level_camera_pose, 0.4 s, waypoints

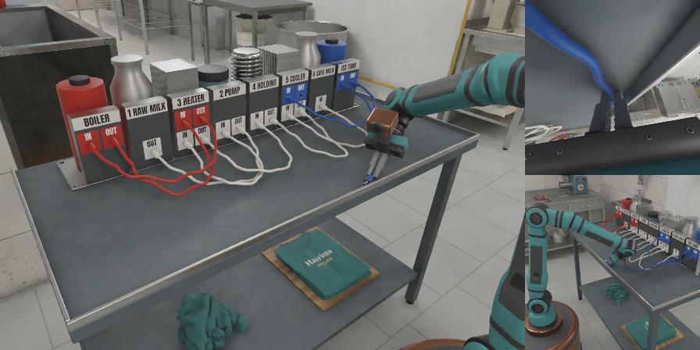R 325 551 951, -41 70 -58, 82 0 -58, 7. Camera 568, 1 51 86, 100 -2 0
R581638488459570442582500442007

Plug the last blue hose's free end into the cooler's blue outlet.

R581638488459570442582500442028
